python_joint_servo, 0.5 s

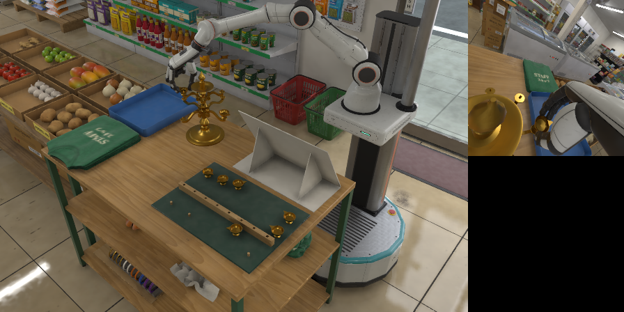R joints 60 47 62 14 45 -51, 526 -658 1029, 2 1 -100, 81 -59 1, 36, tips 21 36 177, 34 93 178, 9 93 178, -15 60 80, -31 59 72. Torso joints 585. Base. Camera 1700 793 2041, -57 -55 -61, -69 73 -1
arm.servo_j([1.055, 0.826, 1.079, 0.238, 0.786, -0.889])
arm.gripper.move(0.036)
arm.move_thumb(0.021, 0.036, 0.177)
arm.move_index(0.034, 0.093, 0.178)
arm.move_middle(0.009, 0.093, 0.178)
arm.move_ring(-0.015, 0.060, 0.080)
arm.move_little(-0.031, 0.059, 0.072)
torso.move(0.585)
base.move(0.000, 0.000, 0.000)

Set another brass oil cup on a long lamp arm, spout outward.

arm.servo_j([1.065, 0.852, 1.063, 0.279, 0.802, -0.963])
arm.gripper.move(0.021)
arm.move_thumb(0.023, 0.046, 0.175)
arm.move_index(0.033, 0.088, 0.177)
arm.move_middle(0.009, 0.089, 0.177)
arm.move_ring(-0.015, 0.061, 0.079)
arm.move_little(-0.030, 0.059, 0.072)
